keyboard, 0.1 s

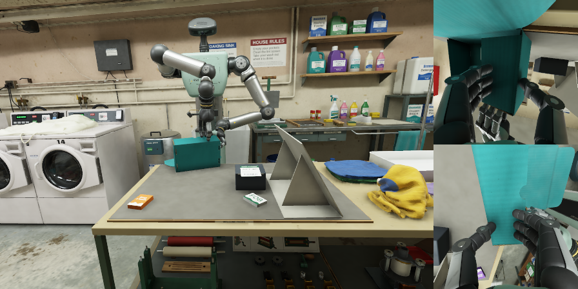R -59 218 1080, -4 98 18, -28 -18 94, 30, tips 0 -27 146, 23 20 146, 0 21 146, -23 21 146. L -33 296 1153, -25 36 -90, 97 7 -24, 47, tips 0 34 145, 23 -32 147, 0 -31 147, -23 -33 147. Base. Camera 1222, -1 24 97, 100 4 0

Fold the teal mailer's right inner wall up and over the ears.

R> z10 L> d1 s4 q5 x8
